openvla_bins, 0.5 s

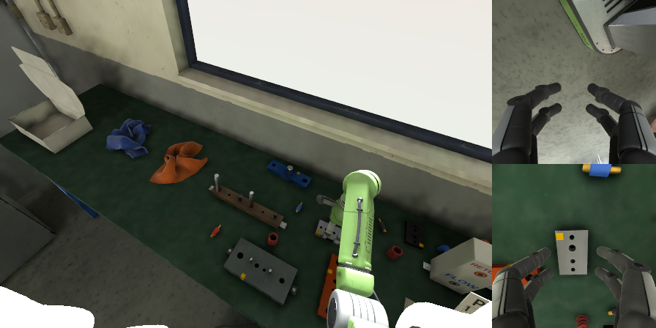R 304 220 794, 0 65 76, 46 -68 58, 70, tips 18 -43 147, 18 43 147, -18 42 147, -18 -42 147. L -365 789 738, 1 85 53, 78 33 -54, 39, tips 18 28 147, 18 -28 146, -18 -28 146, -18 28 147. Base. Head 0 50. Camera 1646, 0 -64 -77

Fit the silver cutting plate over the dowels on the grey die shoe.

127 133 133 128 128 128 142 128 128 128 128 128 128 128 128 128 128 128 128 128 128 128 128 128 128 81 128 128 128 128 128 128 128 128 128 128 128 128 128 128 128 128 128
